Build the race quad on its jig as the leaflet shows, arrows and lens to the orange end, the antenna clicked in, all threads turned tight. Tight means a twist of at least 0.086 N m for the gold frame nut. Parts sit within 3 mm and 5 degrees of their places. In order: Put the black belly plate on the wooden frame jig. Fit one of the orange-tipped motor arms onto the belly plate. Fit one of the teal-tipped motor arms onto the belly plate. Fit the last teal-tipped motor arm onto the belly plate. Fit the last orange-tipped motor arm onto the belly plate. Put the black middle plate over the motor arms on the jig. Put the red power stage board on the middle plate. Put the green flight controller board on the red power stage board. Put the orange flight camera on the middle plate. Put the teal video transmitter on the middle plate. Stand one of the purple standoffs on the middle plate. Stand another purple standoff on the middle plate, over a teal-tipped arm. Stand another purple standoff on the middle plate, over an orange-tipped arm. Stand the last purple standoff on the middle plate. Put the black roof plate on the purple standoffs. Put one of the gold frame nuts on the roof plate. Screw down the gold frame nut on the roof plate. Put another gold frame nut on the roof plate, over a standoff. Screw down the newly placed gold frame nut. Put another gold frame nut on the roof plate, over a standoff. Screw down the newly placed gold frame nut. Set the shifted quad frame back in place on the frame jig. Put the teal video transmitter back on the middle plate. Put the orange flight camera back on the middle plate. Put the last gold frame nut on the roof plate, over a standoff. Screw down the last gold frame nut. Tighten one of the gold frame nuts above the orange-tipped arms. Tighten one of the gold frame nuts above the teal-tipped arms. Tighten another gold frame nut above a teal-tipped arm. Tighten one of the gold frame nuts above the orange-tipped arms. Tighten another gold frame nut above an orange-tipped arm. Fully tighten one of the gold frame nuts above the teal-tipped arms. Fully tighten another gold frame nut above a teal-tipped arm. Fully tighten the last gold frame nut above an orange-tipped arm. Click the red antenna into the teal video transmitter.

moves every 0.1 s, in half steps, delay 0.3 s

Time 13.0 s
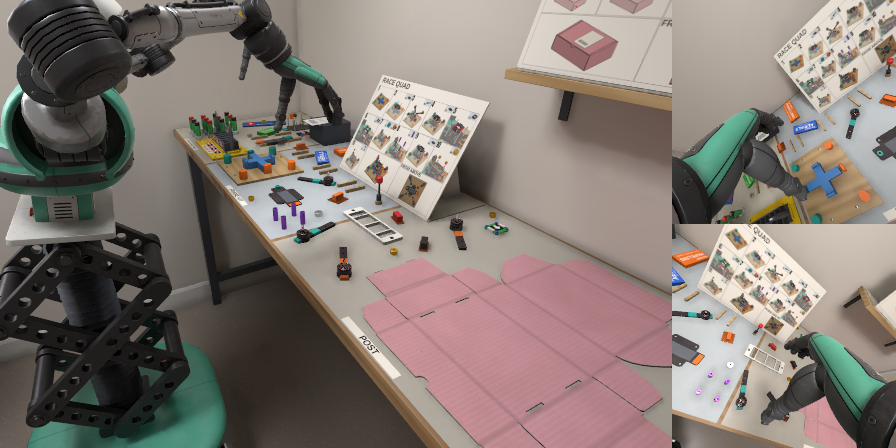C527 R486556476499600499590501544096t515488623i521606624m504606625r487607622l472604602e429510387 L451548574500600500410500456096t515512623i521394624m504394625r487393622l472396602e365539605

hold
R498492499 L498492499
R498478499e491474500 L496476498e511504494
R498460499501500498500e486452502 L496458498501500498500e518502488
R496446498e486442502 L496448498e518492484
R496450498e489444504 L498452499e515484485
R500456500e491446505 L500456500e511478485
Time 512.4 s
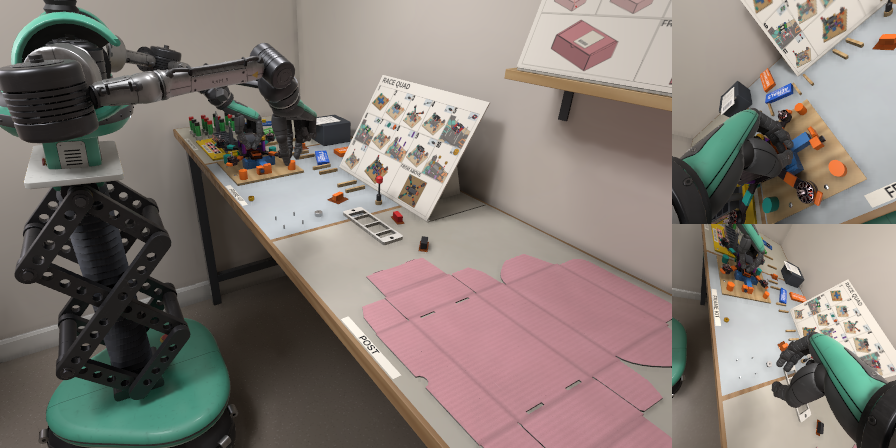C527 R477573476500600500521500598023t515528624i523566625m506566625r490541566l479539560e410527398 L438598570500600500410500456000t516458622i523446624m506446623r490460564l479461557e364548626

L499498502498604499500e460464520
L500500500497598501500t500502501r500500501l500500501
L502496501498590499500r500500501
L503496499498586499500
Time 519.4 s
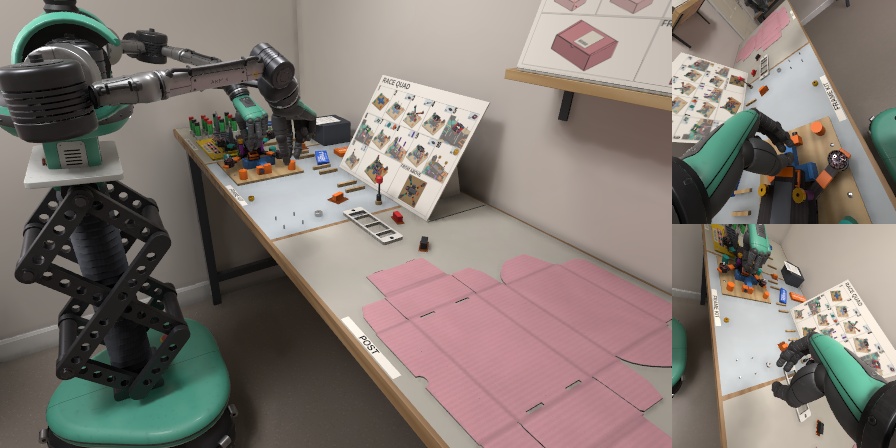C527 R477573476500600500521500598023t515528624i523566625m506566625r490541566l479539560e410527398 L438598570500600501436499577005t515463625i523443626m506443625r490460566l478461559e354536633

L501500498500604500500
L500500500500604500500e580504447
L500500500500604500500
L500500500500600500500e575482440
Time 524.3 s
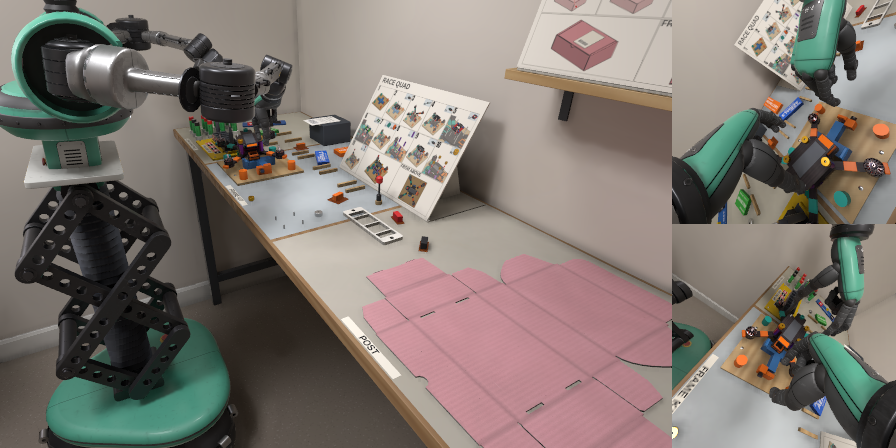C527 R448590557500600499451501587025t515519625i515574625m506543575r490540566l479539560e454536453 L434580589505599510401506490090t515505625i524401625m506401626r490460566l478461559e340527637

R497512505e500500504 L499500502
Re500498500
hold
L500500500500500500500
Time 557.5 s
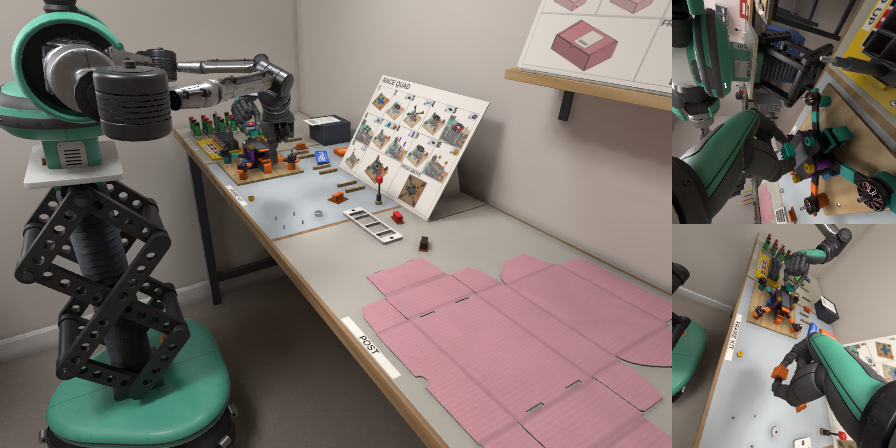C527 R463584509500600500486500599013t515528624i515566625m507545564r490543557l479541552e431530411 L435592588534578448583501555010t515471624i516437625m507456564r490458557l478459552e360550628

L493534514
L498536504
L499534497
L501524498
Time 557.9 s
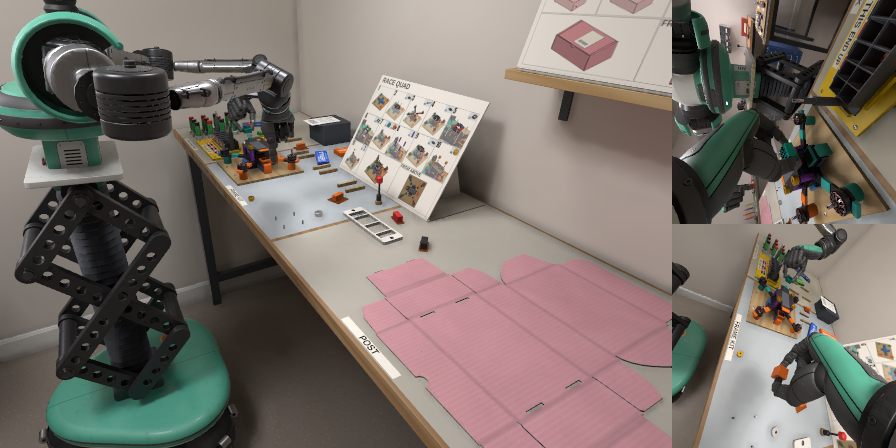C527 R463584509500600500486500599013t515528624i515566625m507545564r490543557l479541552e431530411 L429594600530578445587502549010t515471624i515437625m507455563r490458556l478459551e358549629

L500514500
hold
Rt499508498
hold
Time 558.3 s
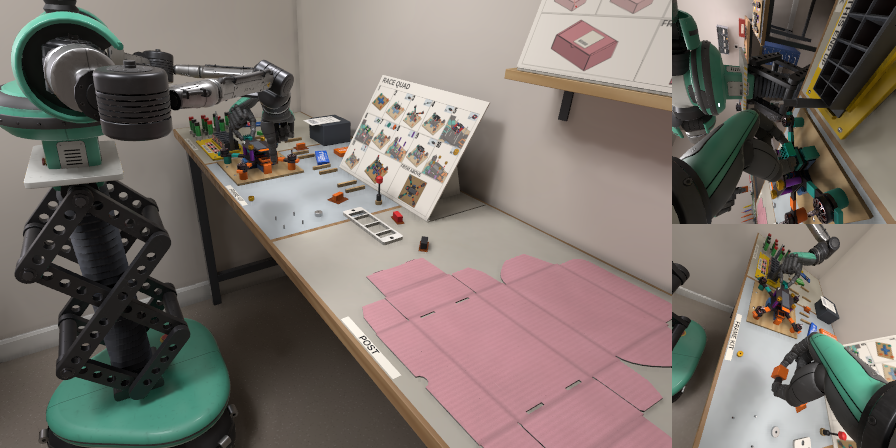C527 R463584509500600500486500599013t515528624i515566625m507545564r490543557l479541552e431530411 L429601600529578445587502549010t515471624i515437625m507455563r490458556l478459551e358551628

hold
L499504497
L501510494502498501500
L504512493502496501500
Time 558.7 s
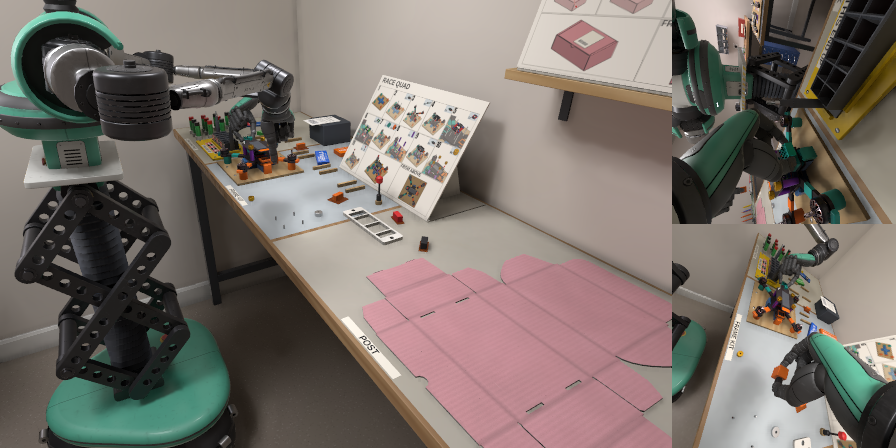C527 R463584509500600500486500599013t514528624i515566625m507545564r490543557l479541552e431530411 L429602600529578445587502549010t515471624i515437625m507455563r490458556l478459551e358551628

L505508491
Rt502508498 L506504489
L506502489
L506500489
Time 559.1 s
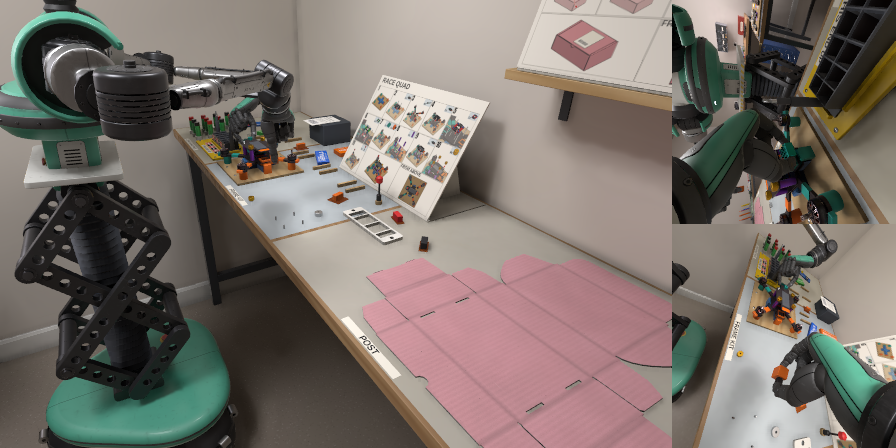C527 R463584509500600500486500599013t513528624i515566625m507545564r490543557l479541552e431530411 L429603599530579446586502550010t515471624i515437625m507455563r490458556l478459551e358552628

L505500491
hold
hold
hold
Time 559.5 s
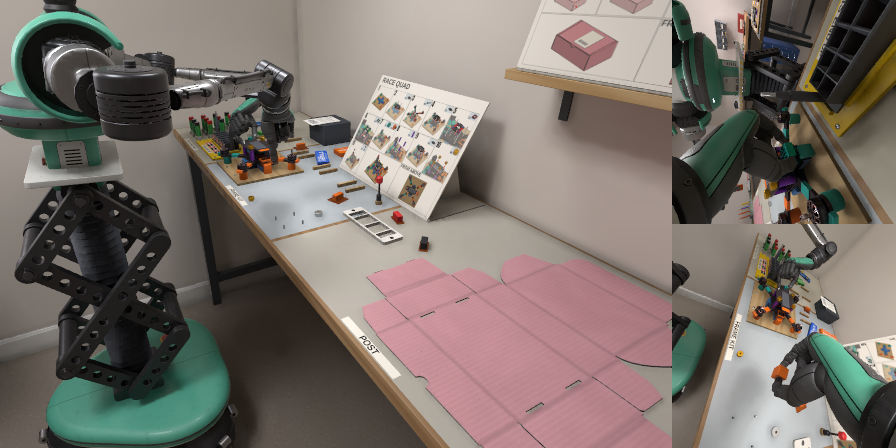C527 R463584509500600500486500599013t514528624i515566625m507545564r490543557l479541552e431530411 L430604597530579446586502551010t515471624i515437625m507455563r490458556l478459551e359553627

L501500494
L505500491
L506500489
L506500489
L506500489
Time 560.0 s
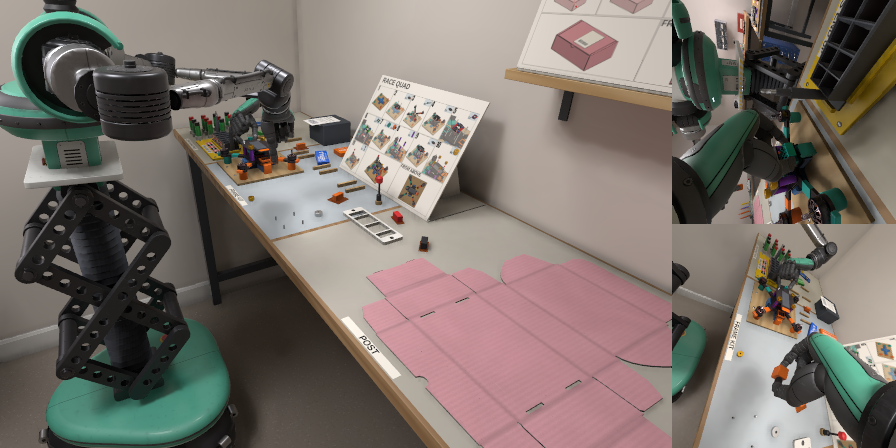C527 R463584509500600500486500599013t514528624i515566625m507545564r490543557l479541552e431530411 L431604596530579446586501551010t515471624i515437625m507455563r490458556l478459551e359553627

L506500489
L506500489
L505500491
L503500495
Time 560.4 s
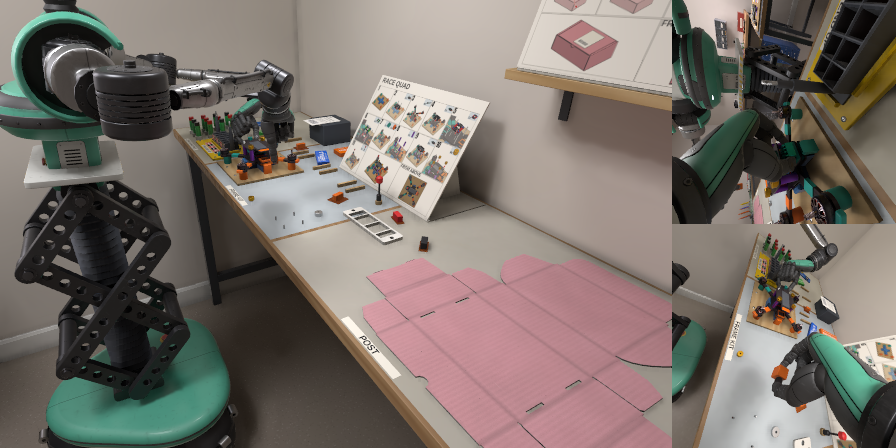C527 R463584509500600500486500599013t514528624i515566625m507545564r490543557l479541552e431530411 L432604594530579446586501551010t515471624i515437625m507455563r490458556l478459551e360553626

hold
hold
hold
L499502502
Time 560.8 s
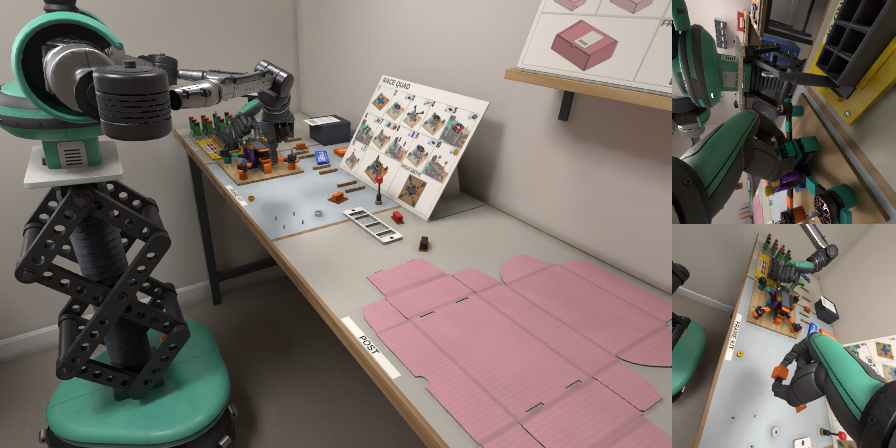C527 R463584509500600500486500599013t514528624i515566625m507545564r490543557l479541552e431530411 L433605592530579446586501551010t515471624i515437625m507455563r490458556l478459551e361554626

L499504502t502490498r500499499
L500504500
L500504500
hold
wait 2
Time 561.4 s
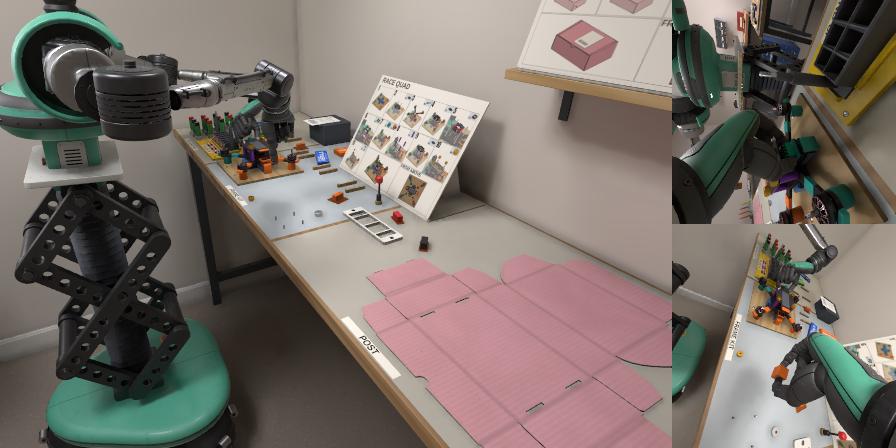C527 R463584509500600500486500599013t514528624i515566625m507545564r490543557l479541552e431530411 L433605592530579446586501551010t516471625i515437625m507455563r490457556l478458551e362554625

Lt501495499i501504499
Lt500499500i500500501
Lt500501500i500499500
Lt500502500i500499500
Lt500503500i500498499
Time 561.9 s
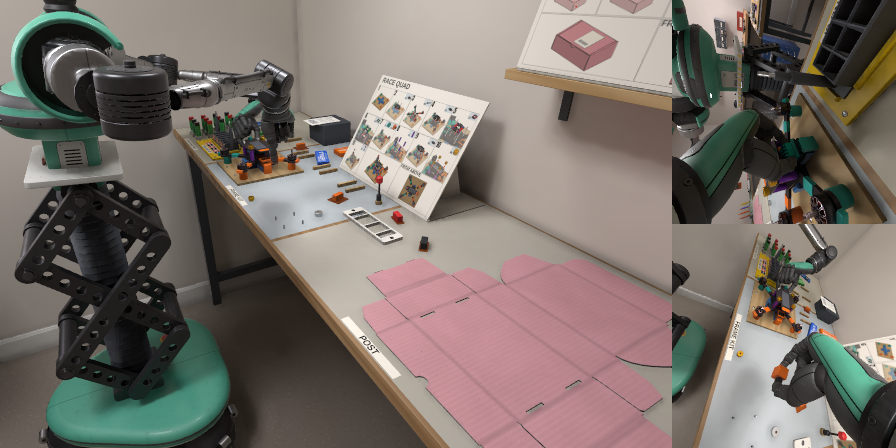C527 R463584509500600500486500599013t514528624i515566625m507545564r490543557l479541552e431530411 L433606592530579446586501551011t516471625i516436625m507455563r490457556l478458551e362554625

Lt501503500i500498500
Lt500506500i500495500m500501504r500501504l500501502
Lt500504500i500495500m499500506l501502505
Lm499500506r500503504l500501504
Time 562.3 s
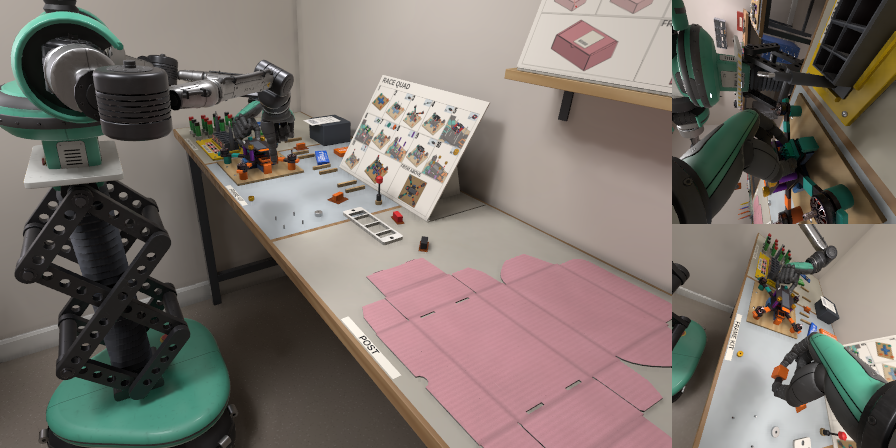C527 R463584509500600500486500599013t514528624i515566625m507545564r490543557l479541552e431530411 L433606592530579446586501551015t515474625i515434625m507455563r490457556l478458551e362554625

Lm500500506r500501505
Lm500501504r500501505l500500502
Lm500501504r500500504
Lm500500503l501500502
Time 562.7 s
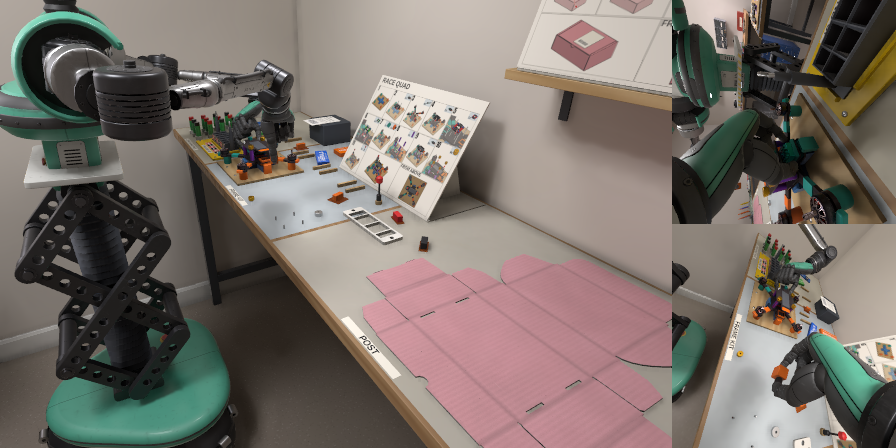C527 R463584509500600500486500599013t514528624i515566625m507545564r490543557l479541552e431530411 L433606592530579446586501551021t515478625i515428625m506456569r490460560l478460555e362554625

Lm500499504r500500502
L499500502r500500501l500500501
L494498506l500500501
L492492511m499500502e494488508
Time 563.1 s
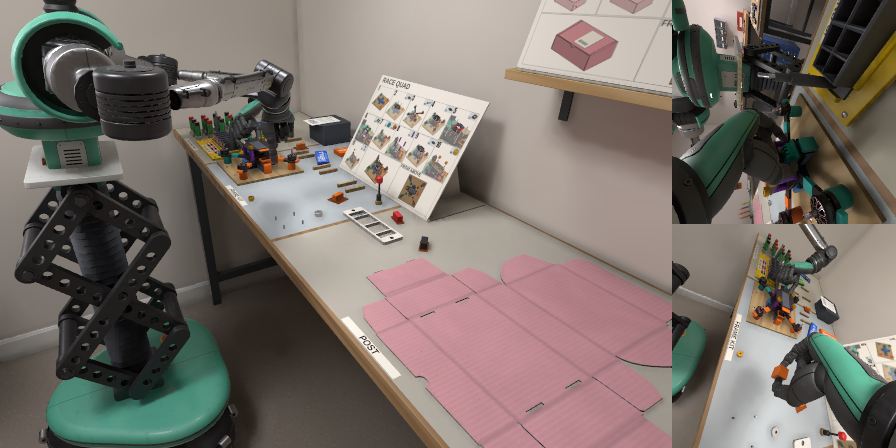C527 R463584509500600500486500599013t514528624i515566625m507545564r490543557l479541552e431530411 L433605593530579446586501551021t515478625i515428625m506457573r490460565l478460558e361554625

L487484520m499500500
L488474523m500500499l501501501
L489464521
L492462516
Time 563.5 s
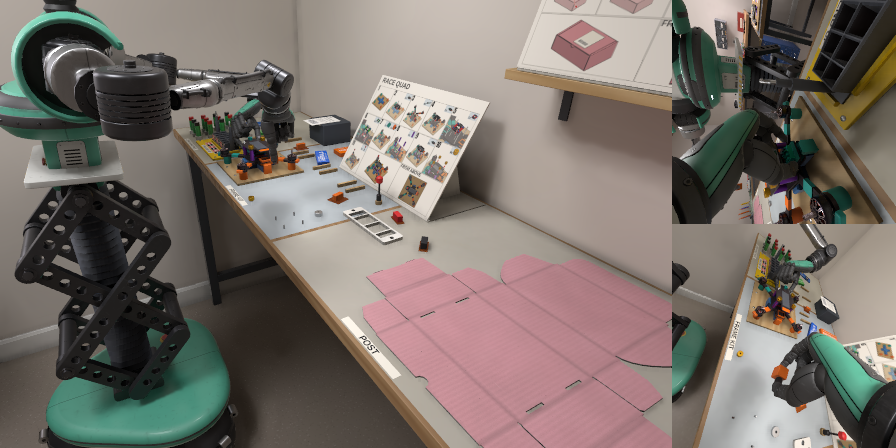C527 R463584509500600500486500599013t514528624i515566625m507545564r490543557l479541552e431530411 L432604594530579446586501551021t515478625i516428625m506456576r490460566l478460559e361553626

L495468509
L496480503
hold
L500498500
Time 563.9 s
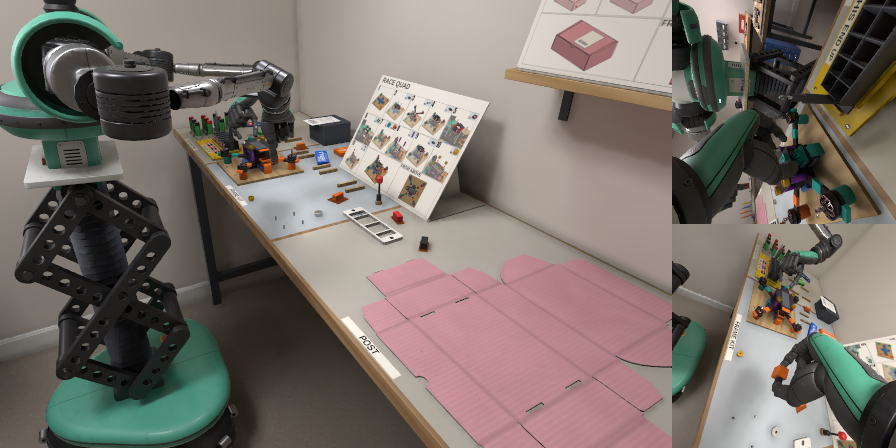C527 R463584509500600500486500599013t514528624i515566625m507545564r490543557l479541552e431530411 L430597599530579446586501551021t515478625i516428625m506456575r490460566l479461560e358550628

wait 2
L500488500
L500474500
L497452501502496501500
L491436504504490502500
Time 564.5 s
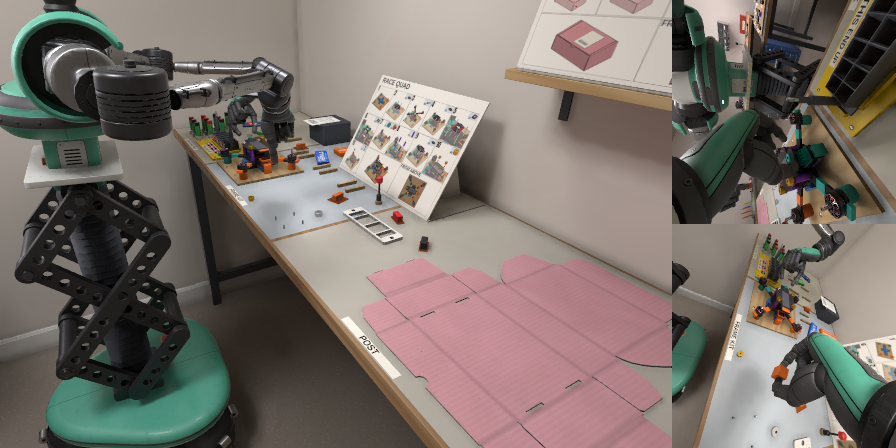C527 R463584509500600500486500599013t514528624i515566625m507545564r490543557l479541552e431530411 L430596599530579446586502551021t515478625i516428625m506456575r490460566l479461560e357550629

L479442514506472506500e454472523
L469458524511454510500e426470529
L463474528511444513500
L463484528511442513500
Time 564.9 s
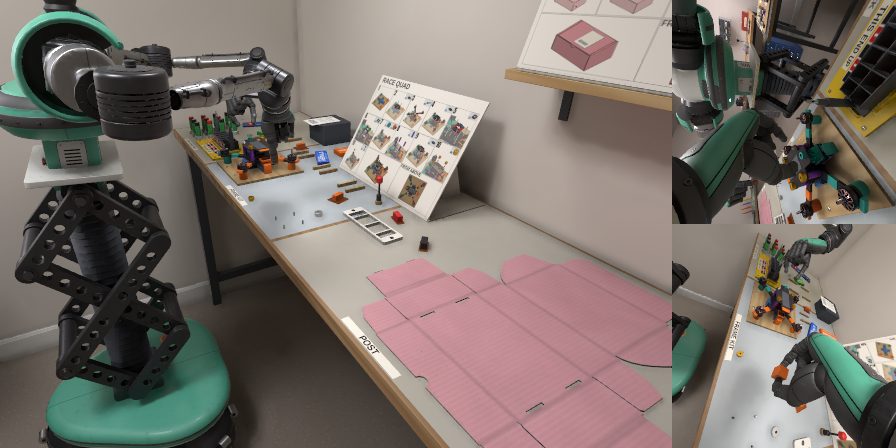C527 R463585509500600500486500599013t514528624i515566625m507545564r490543557l479541552e431530411 L429587599532580449584501554021t515478625i516428625m506456575r490460566l479461560e356547630

L464490529509442514500
L467492528508442515500
L467490528506442514500
L467490528505442516500
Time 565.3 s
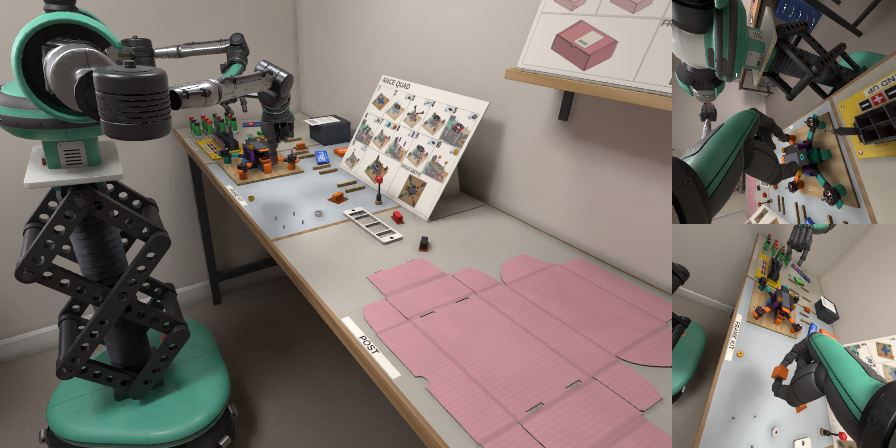C527 R463584509500600500486500599013t514528624i515566625m507545564r490543557l479541552e431530411 L423580606541586470558501581021t515478625i516428625m506456575r490460566l479461560e339541636

L466492530502442517500
L468492531501442519500
L470492532500442518500
L471490530498442517500
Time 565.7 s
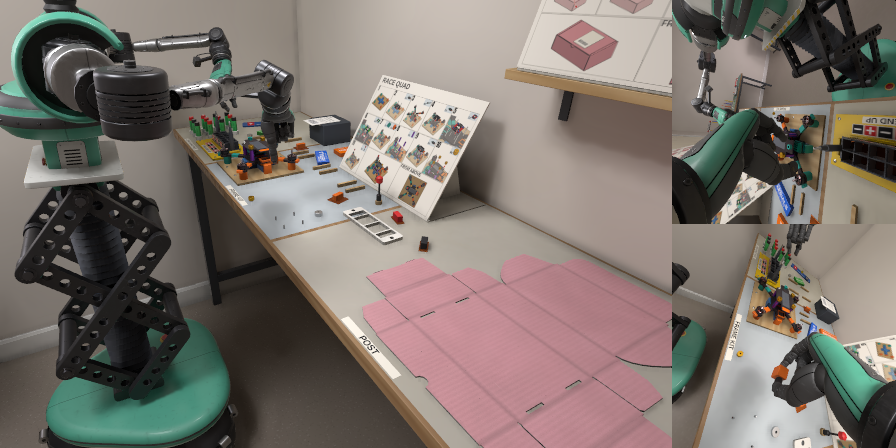C527 R463584509500600500486500599013t514528624i515566625m507545564r490543557l479541552e431530411 L415579612539592492518501598021t515478625i516428625m506456575r490460566l479461560e323536636

L470492532495442518500
L470492532493442517500
Rt502509498 L469492533492442516500
L469492533490442515500
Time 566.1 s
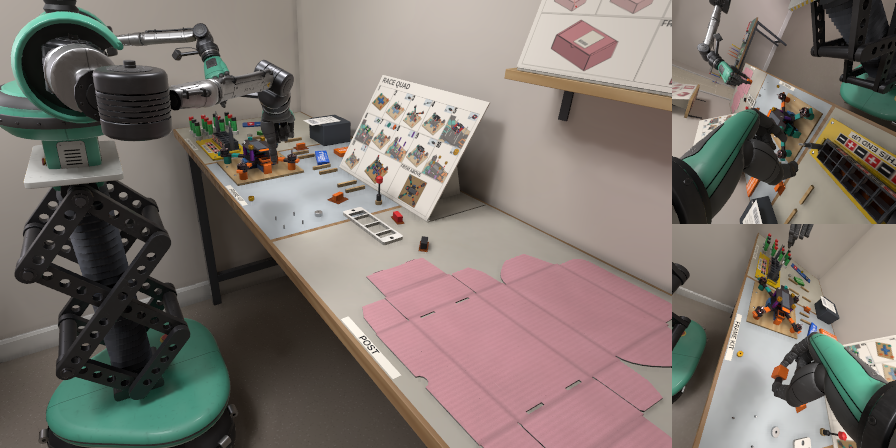C527 R463584509500600500486500599013t514528624i515566625m507545564r490543557l479541552e431530411 L408577620526596507475500597021t515478625i516428625m506456575r490460566l479461560e311531634

L469492533488442514500
L469492533489444512500
L472492531488448510500
L476492528489454508500e471488482
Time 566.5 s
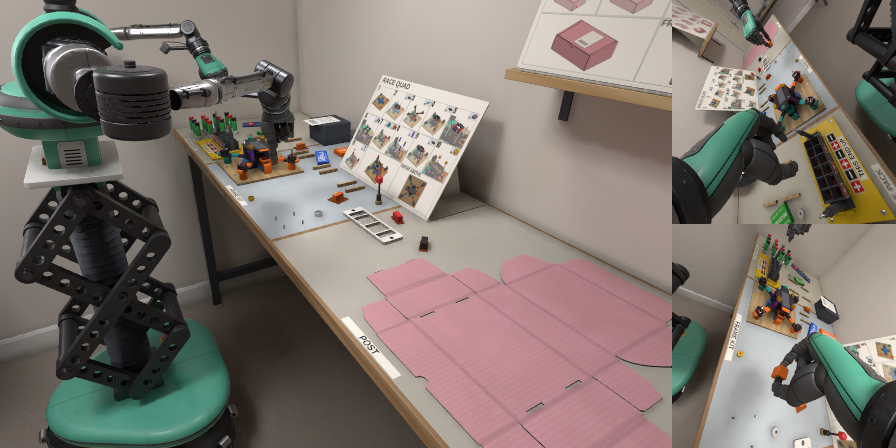C527 R463584509500600500486500599013t515528624i515566625m507545564r490543557l479541552e431530411 L401575627511599509436500577021t515478625i516428625m506456575r490460566l479461560e301526631

L483494520491466504500e480496487
L489496512495480502500
L494498506499490502500
hold
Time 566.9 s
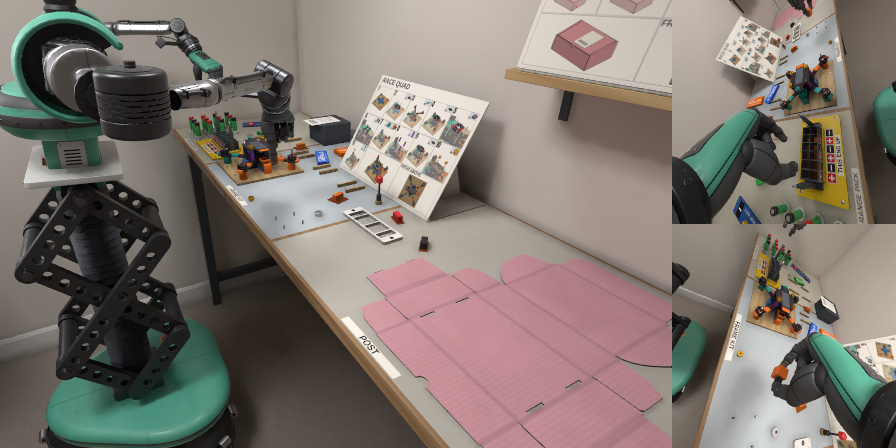C527 R463584509500600500486500599013t515528624i515566625m507545564r490543557l479541552e431530411 L394574633501600503412500547021t515478625i516428625m506456575r490460566l479461560e293522627

L500500500500500500500
hold
hold
hold
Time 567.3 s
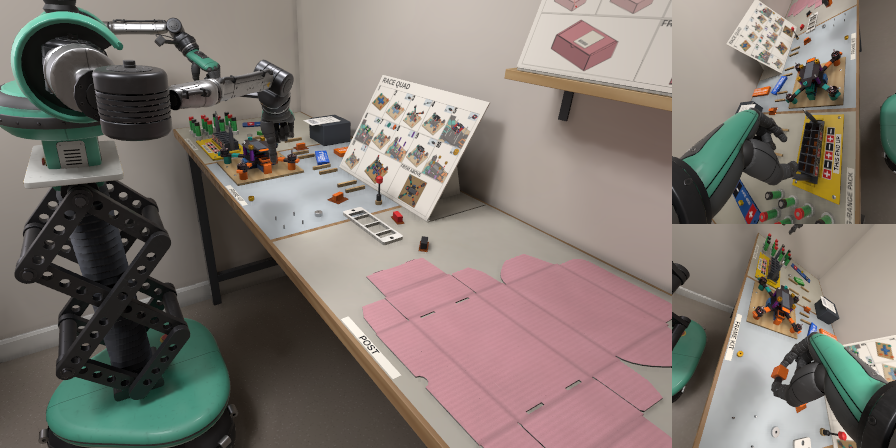C527 R463584509500600500486500599013t515528624i515566625m507545564r490543557l479541552e431530411 L393573635500600500407500538021t515478625i516428625m506456575r490460566l479461560e291522625

B506496500
B516491500
B525485500
B530483500
B529483499
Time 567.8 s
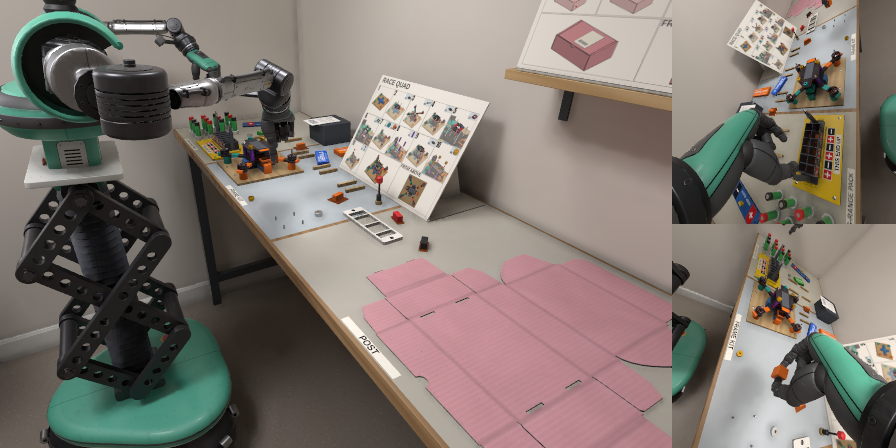C527 R463584509501600500486500599013t515528624i515566625m507545564r490543557l479541552e432530411 L394573635501600500407500538021t515478625i516428625m506456575r490460566l479461560e292522625

B522487499
B511493500
hold
Rt500508498
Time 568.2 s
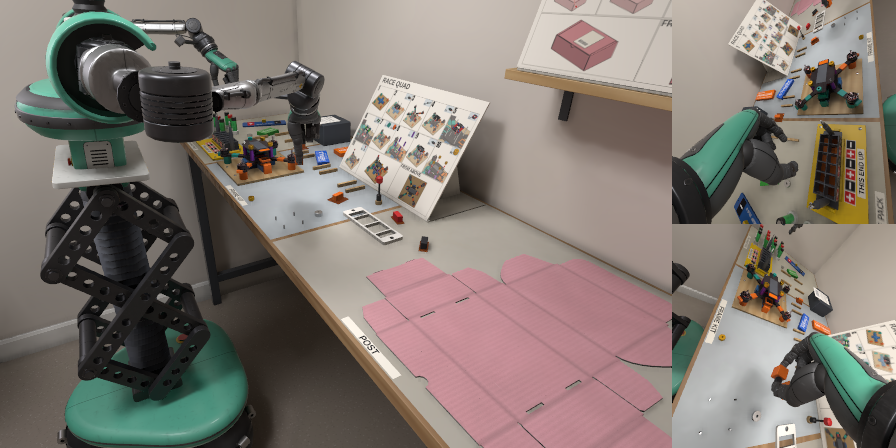C527 R480585508500600500486500599013t515528624i515566625m507545564r490543557l479541552e446530411 L410574634499600500408499538021t515478625i516428625m506456575r490460566l479461560e306522625

hold
hold
hold
hold
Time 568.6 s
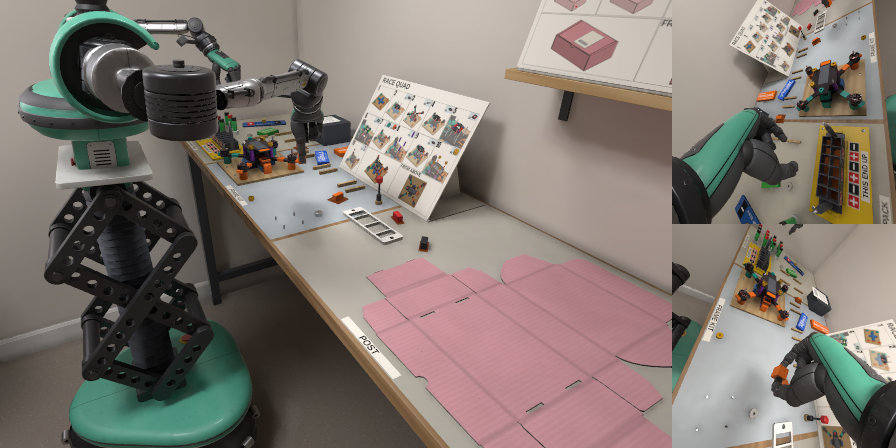C527 R479584508501600500486500599013t515528624i515566625m507545564r490543557l479541552e449530410 L410573634500600500407500538021t515478625i516428625m506456575r490460566l479461560e309522625

hold
hold
R493498510500498500500
R489500521500496500500
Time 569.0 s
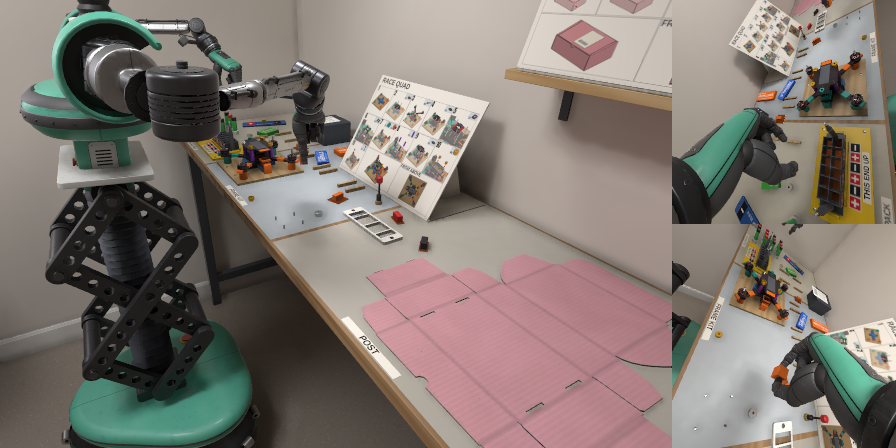C527 R481585508500600500486500599013t515528624i515566625m507545564r490543557l479541552e449530410 L411574634500600500407500538021t515478625i516428625m506456575r490460566l479461560e309522625

R479502541500492500500
R466502561500488500500
R452502583500484500500
R441502600502482501500
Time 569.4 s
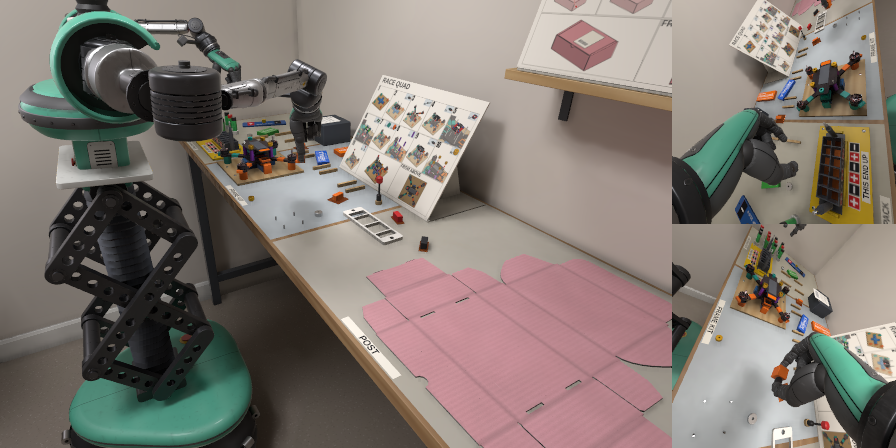C527 R478585511500600500484500599013t515528624i515566625m507545564r490543557l479541552e450531412 L411573634500600500407500538021t515478625i516428625m506456575r490460566l479461560e309522625

R436504609503480499500e557510584
R435504610503480499500e554508594
R434502612502478501500e550510608
R435502610502480501500e541510612
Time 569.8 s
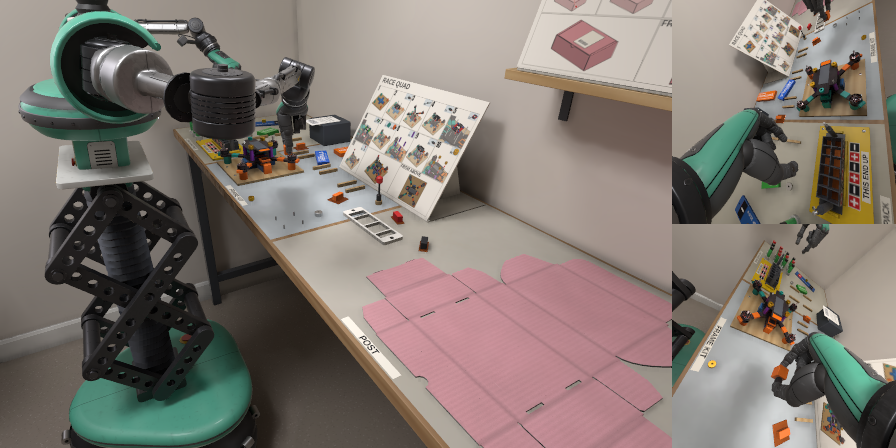C527 R467585530500600500472500596013t515528624i515566625m507545564r490543557l479541552e460534423 L411573634500600500407500538021t515478625i516428625m506456575r490460566l479461560e309522625

R441502600503482499500e528508605
R449504584503484499500e517508593
R464514560502488501500
R478526538502492501500
